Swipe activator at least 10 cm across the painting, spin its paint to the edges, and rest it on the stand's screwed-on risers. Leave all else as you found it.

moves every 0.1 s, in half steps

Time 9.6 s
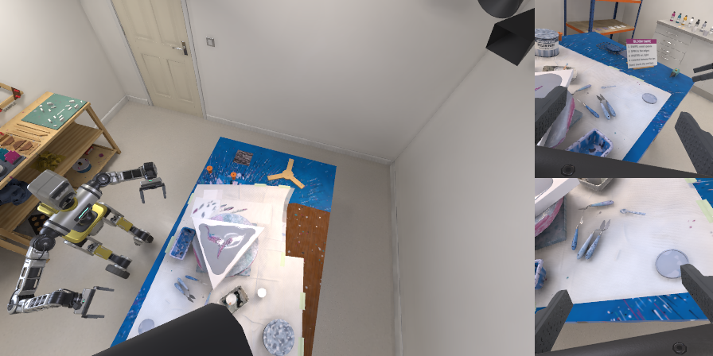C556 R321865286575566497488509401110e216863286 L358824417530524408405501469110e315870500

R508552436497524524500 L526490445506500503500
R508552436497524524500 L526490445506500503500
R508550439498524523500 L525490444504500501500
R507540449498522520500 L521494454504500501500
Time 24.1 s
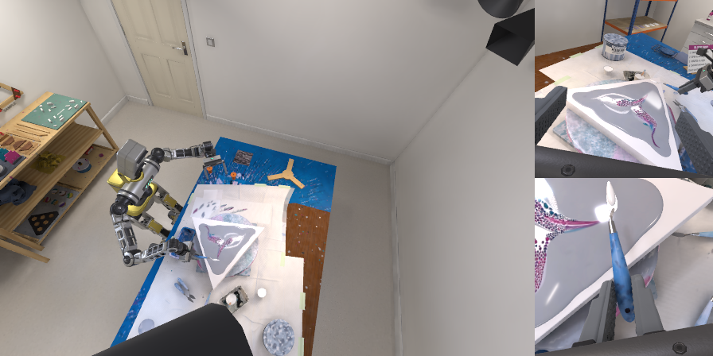C556 R425879355547588497496499400017e336865347 L445821463536529412407500462110e398863546

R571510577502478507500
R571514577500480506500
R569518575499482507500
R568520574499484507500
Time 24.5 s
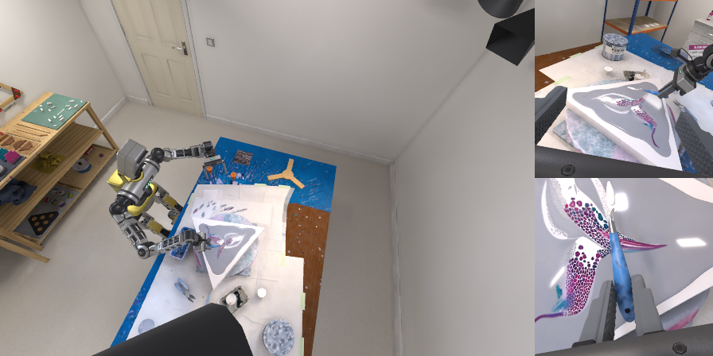C556 R440882372542591504512499401017e353862359 L445821463536529412407500462110e398863546

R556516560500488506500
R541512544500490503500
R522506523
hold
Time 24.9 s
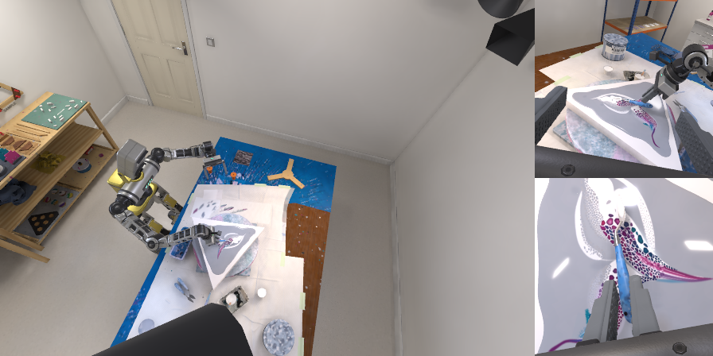C556 R450884382538592507519499402013e361859368 L445821464536529412407500462110e398863546

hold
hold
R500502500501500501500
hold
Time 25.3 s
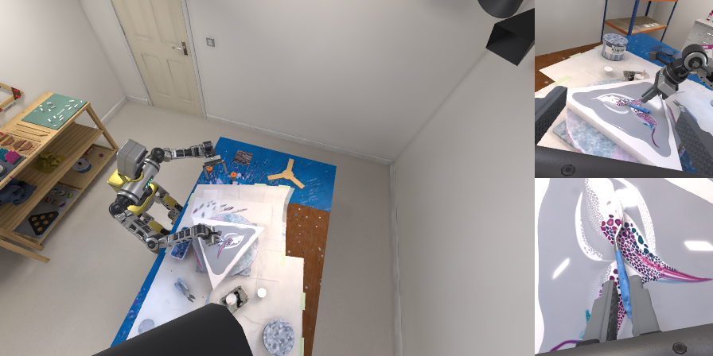C556 R450885382538592507519500402013e361859368 L445821464536529411407500462110e398863546

hold
R484500499499500510515
R469502498497502521531
R465502497494502524500
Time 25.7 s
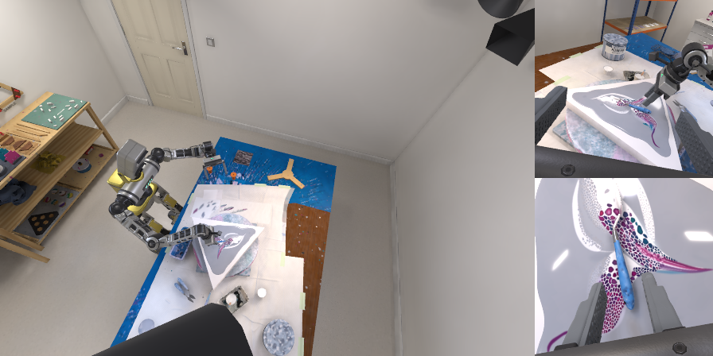C556 R446885382531595506519500402044e362857368 L445821463536529411407500462110e398863546

R467502497495502523500
R480500498498500514500
R492500500
hold
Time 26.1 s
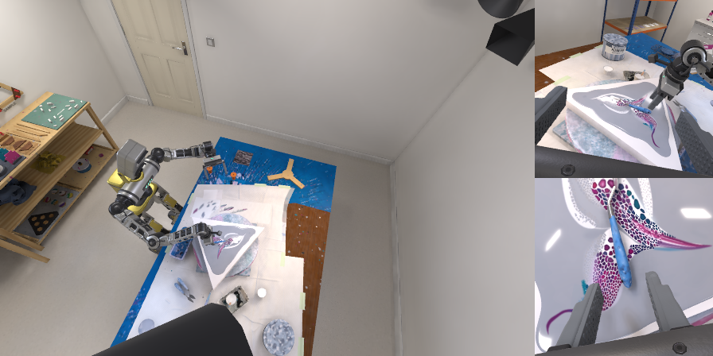C556 R442885381520598504519500402044e363856369 L445821463536529411407500462110e398863546

hold
R514524502500502503492
R524548503500502506490
R521548503499502504500
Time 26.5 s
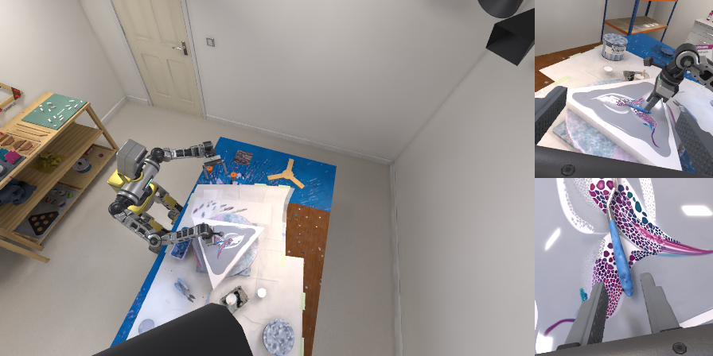C556 R444890382518598504518501402034e365856372 L445821464536529411407500462110e398863546

R511536502
R504526501499500501500
R501520501
R500510500
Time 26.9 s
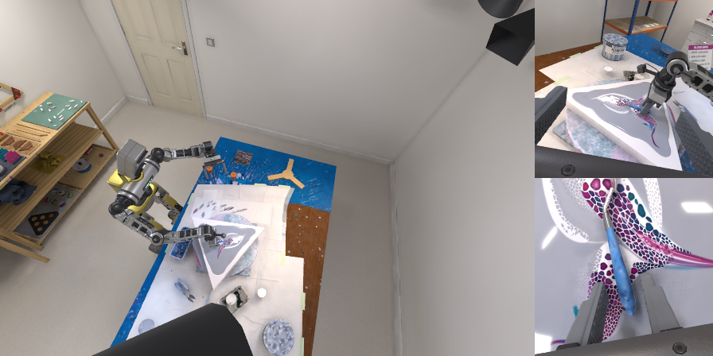C556 R446897382517599503517500401034e366857375 L445821464536529411407500462110e398863546

hold
R501500499
R500500500500500500476
hold
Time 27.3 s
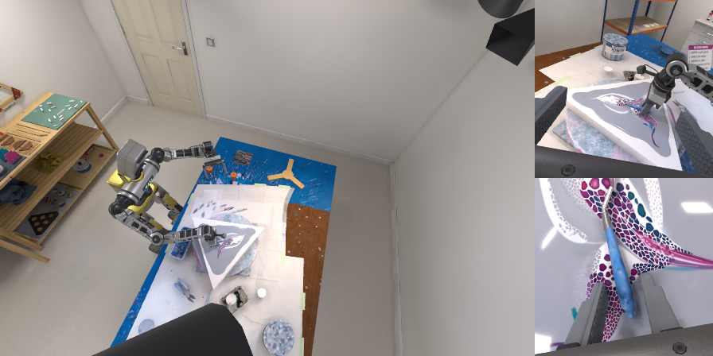C556 R446897382517599503517500401023e366857375 L445821464536529411407500462110e398863546

R500500500
hold
hold
R500500500500500500497
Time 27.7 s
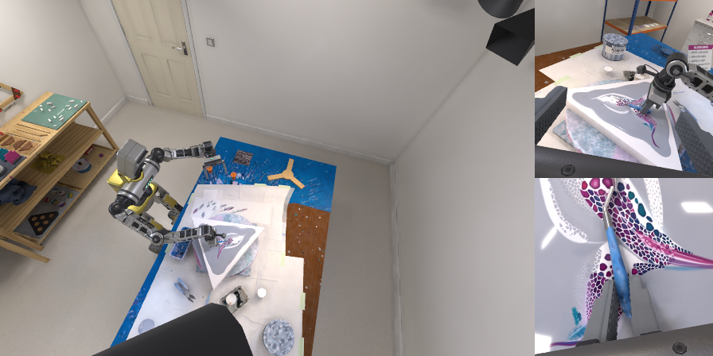C556 R446897382517599503517500401013e366857375 L445821464536529411407500462110e398863546

R500500500501500499497
R500500500501500499506
R500500500500500500500
hold
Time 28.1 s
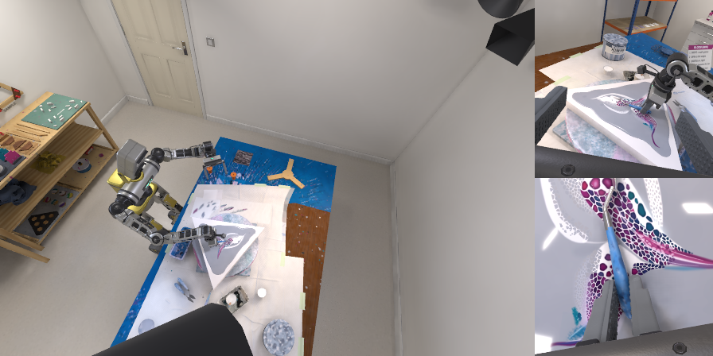C556 R446897382517598503517500401013e366858374 L445821463536529411407500462110e398863546

hold
hold
hold
R500490500 L496506504496498507497
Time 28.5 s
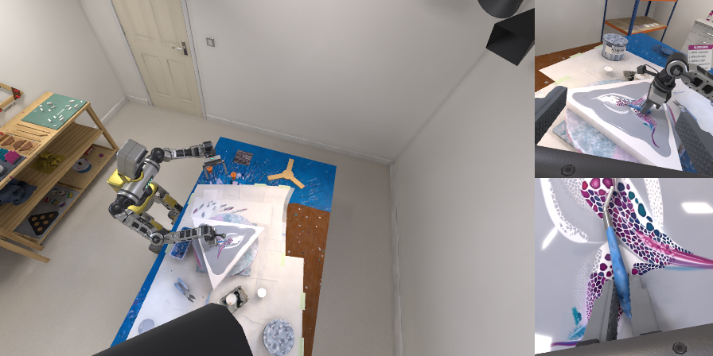C556 R446897382517598503517500401013e366858374 L445821463536529411407500462110e398863546

R500478500 L492514509492498517492
R498462511503500500500 L488522513488496524500
R494452527507500501500 L486524517485494530495
R489442553513500504500 L485526519486496533500
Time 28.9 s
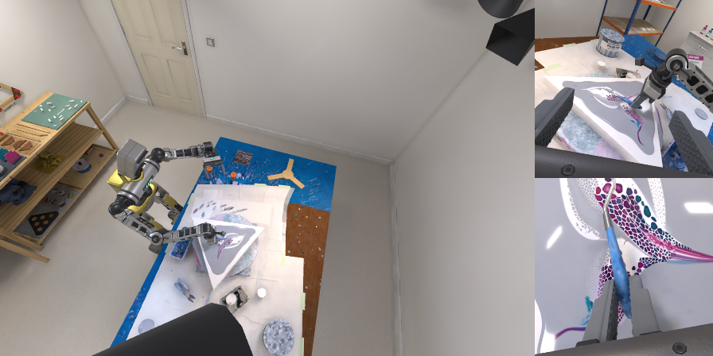C556 R445890385517598506517503402013e367855374 L442826466534528410410481460097e395867549

R483438574519500506500 L485526516487496532495
R480442583526500508500 L485526516485494530500
R480452583533500509500 L485526516484494532494
R483468577534500510500 L485526516484496532500
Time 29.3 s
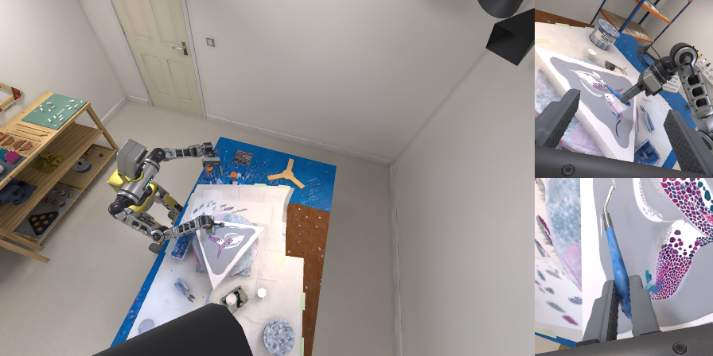C556 R441877402512596524516522404013e369852378 L439831470531525408420455461086e389873554

R484480570534498510500 L486526517487496532495
R484488564534498510500 L485526516487496532500
R484492561534500510500 L485526516484494532495
R487492561534500510500 L485526516484494532500
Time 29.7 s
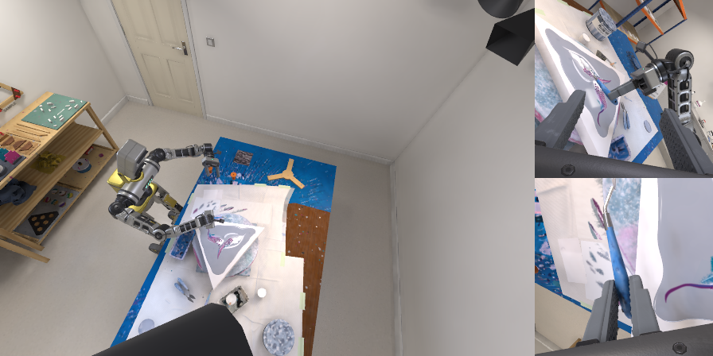C556 R438874417504588548514547413013e370855381 L436837474529522407435433464076e383878558

R488492560536500509500 L485524516487496532495
R486490558536500509500 L486526517487496532500
R486490558534500510500 L486526517485494530495e466528510
R486490558534500510500 L486526517484494532500
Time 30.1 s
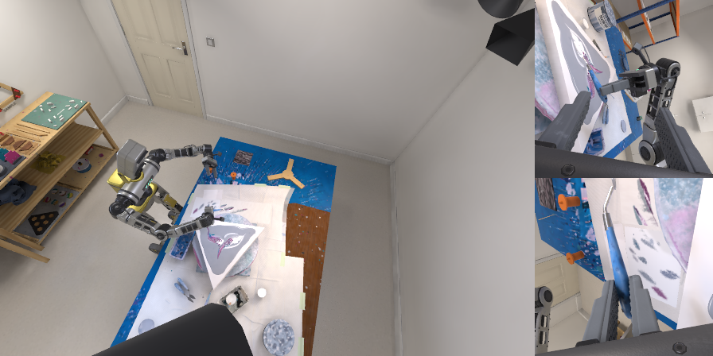C556 R435872430498572570510569429013e370861384 L432843478528518406455416470066e376883561

R486490558536500509500 L486526515484496532494
R486488556534500507500 L489530509485496530500
R486488556533500509500 L493534502487496532494
R488488557534498510500 L497540492486496533500
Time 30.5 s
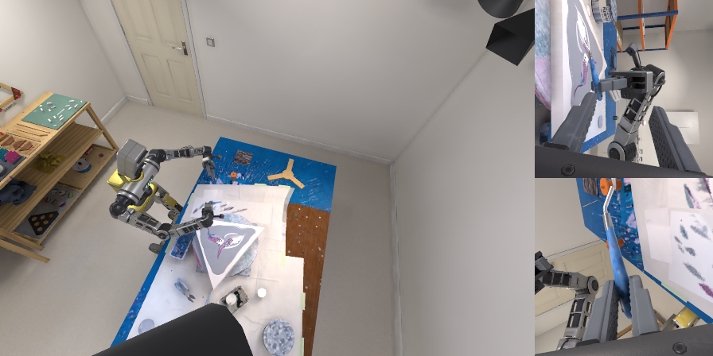C556 R432869443494551586505586449013e368868388 L430849480527514405478405479054e369888563

R488488557534498510500e491538536 L502544480484494532494
R486488556534500510500 L509550467485494530500
R486488553533500509500 L511554459488496530496
R490490543529500507500 L510548463490496526500
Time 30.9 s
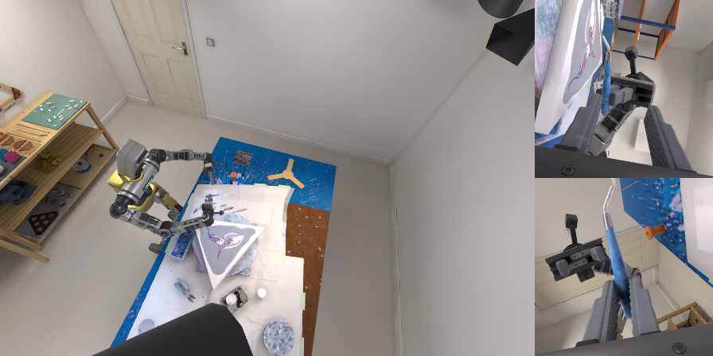C556 R429866455491527596498596473013e366877396 L431860473527510404502401490044e366894559

R493492531521500506500 L508536474491496519500
R496494516511500502500 L504518487496498510500
L501506496
L500500500500500500500
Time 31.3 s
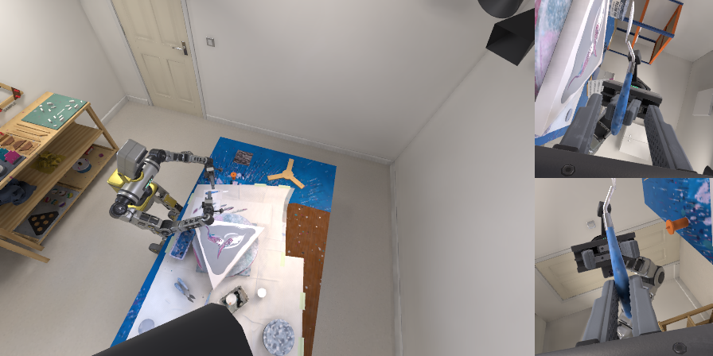C556 R428865459490516598496598483013e365880399 L433865469528509405511401494044e365896556

R500502500 L500500500
hold
hold
R499500501 L506500479500500500495
R496502502 L514502456500500500490
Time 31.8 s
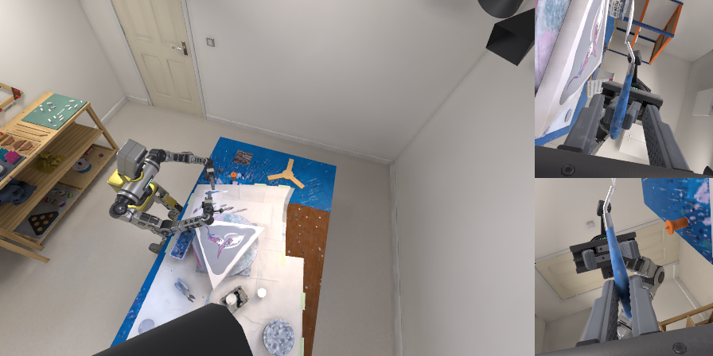C556 R427865459490517598496598483013e365880399 L433865466528509404511401494034e366896555

R497502500 L517504447
L515504451
L507502471
L503502491
